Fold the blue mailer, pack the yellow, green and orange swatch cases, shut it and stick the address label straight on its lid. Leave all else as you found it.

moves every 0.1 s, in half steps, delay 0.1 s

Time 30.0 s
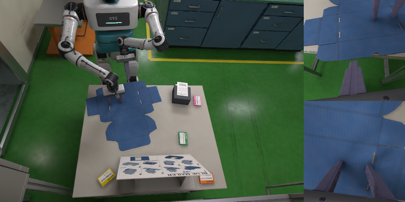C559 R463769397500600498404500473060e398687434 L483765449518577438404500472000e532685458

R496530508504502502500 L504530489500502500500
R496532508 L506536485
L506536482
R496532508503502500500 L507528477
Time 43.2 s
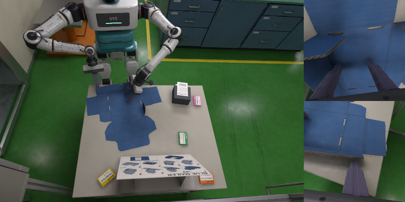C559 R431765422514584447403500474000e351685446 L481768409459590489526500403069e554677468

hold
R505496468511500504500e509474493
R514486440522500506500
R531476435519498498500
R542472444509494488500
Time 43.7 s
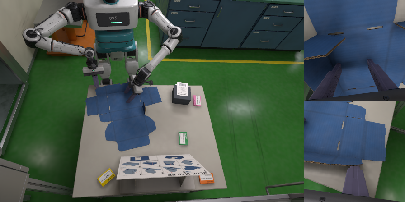C559 R433763414513589455403501474000e354679445 L481768409458590489526500403069e554677468

R559474459505490481500
R570480476506486475500e503498498
R571494500507484469500e497512502
R568506523507486469500e496520501
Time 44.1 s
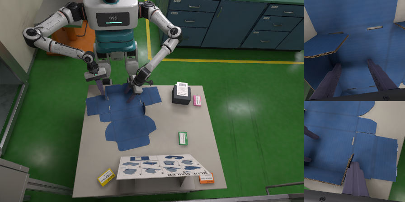C559 R444758407527588461406514468000e355678444 L481768409459590489526500403069e554677468

R556518542504490479500e504526499
R542522551503494490500
R522518534
R506508511502500499500
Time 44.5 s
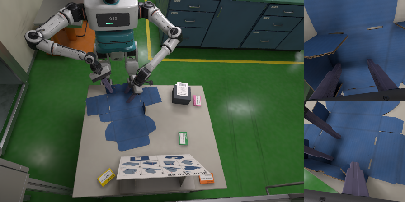C559 R457760416543584466413530461000e356683443 L481768409459590489526500403069e554677468

hold
hold
hold
R495498494
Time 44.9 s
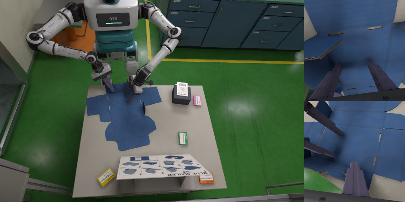C559 R458761417544583467413530461000e356684443 L481768409459590489526500403069e554677468

R470468478499502506500
R444436460499504511500
R432436449506508521500
R436452441515510532500
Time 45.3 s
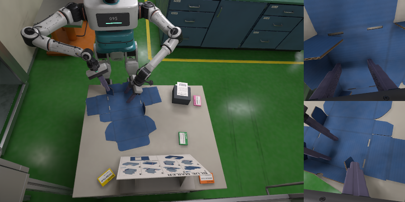C559 R447750410535587466409523465000e351676446 L481768409459590489526500403069e554677468

R452474429522510538500
R469494418530510538500
R479512415529508531500e595490459
R481524414526504523500e593506466
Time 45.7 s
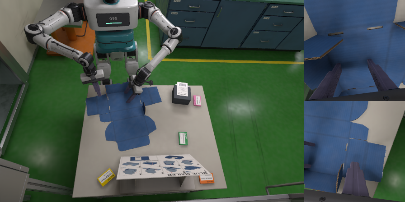C559 R439746396511598481404506473000e362670441 L481768409459590489526500403069e554677468

R481536414520502515500
R486542417515502509500
R488550423511502504500
R491574436508500504500
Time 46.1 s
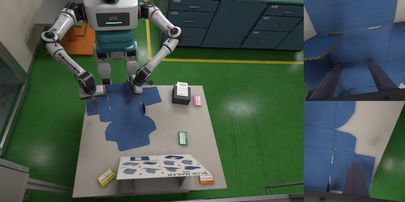C559 R436753379502600496403501475000e381675435 L481768409459590489526500403069e554677468

R493592449505500503500
R498574471
R500544487
R503522495
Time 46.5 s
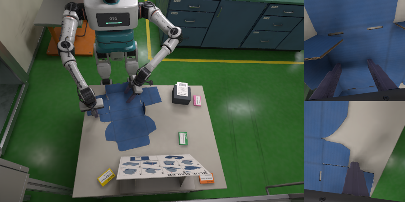C559 R435769371500600501403500475000e398688434 L481768409459590489526500403069e554677468

R509510498
R506506498
hold
hold
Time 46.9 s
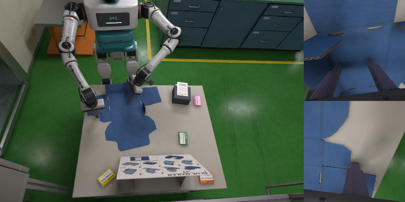C559 R436770371500600500403500475000e398688434 L481768409459590489526500403069e554677468

R507506499
R513506500
hold
R510504500
R512492499
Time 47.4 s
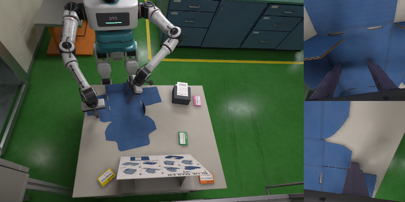C559 R436769371499600499403499475000e399688434 L481768409459590489526500403069e554677468

R513478500
R516472500
R518472504e503476498
R510474500
